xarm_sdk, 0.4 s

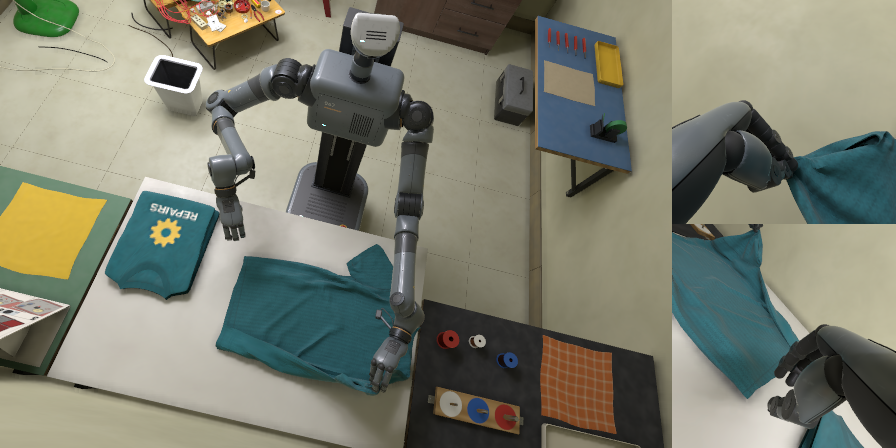R 545 -248 146, 16 8 -98, 88 43 18, 23, tips 16 27 124, 25 67 125, 6 67 125, -14 67 121. L 896 278 200, 82 2 -58, -53 43 -73, 0, tips 13 -41 123, 23 -43 122, 6 -56 127, -13 -48 121. Base. Camera 941 26 1324, -40 2 -92, -24 96 13
right.set_servo_cartesian([545.3, -247.8, 145.6, 169.4, -0.1, 116.2])
right.set_gripper_position(206)
right.move_thumb(16.4, 27.0, 123.6)
right.move_index(25.3, 66.6, 124.8)
right.move_middle(5.6, 66.7, 124.6)
right.move_ring(-14.3, 66.6, 121.1)
left.set_servo_cartesian([895.7, 278.4, 200.1, -128.3, 21.2, -104.5])
left.set_gripper_position(0)
left.move_thumb(12.6, -41.1, 122.8)
left.move_index(23.1, -42.8, 122.1)
left.move_middle(5.6, -56.1, 126.6)
left.move_ring(-12.6, -47.5, 121.3)
base.move(0.0, 0.0, 0.0)

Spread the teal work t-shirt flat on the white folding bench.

right.set_servo_cartesian([545.1, -247.7, 145.8, 169.4, -0.1, 116.2])
right.move_thumb(16.5, 27.0, 123.6)
right.move_index(24.8, 65.9, 125.3)
right.move_middle(5.6, 66.1, 125.0)
right.move_ring(-14.3, 66.3, 120.5)
left.set_servo_cartesian([901.4, 282.4, 182.7, -127.1, 19.5, -102.9])
left.move_thumb(23.5, -80.4, 99.9)
left.move_index(21.8, -23.8, 111.1)
left.move_middle(5.6, -38.0, 117.6)
left.move_ring(-12.1, -47.5, 121.3)
base.move(0.3, 0.0, 0.0)
